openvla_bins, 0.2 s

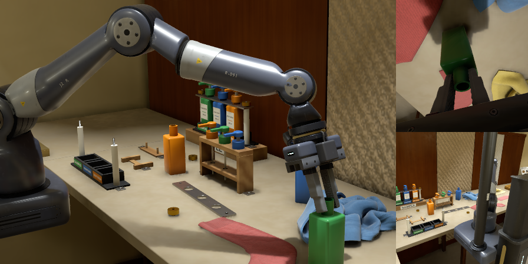R 240 134 1177, 24 97 -6, 81 -16 56, 23. Base. Camera 549, -3 -97 -24

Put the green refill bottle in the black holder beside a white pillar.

128 121 126 128 128 128 42 128 128 128
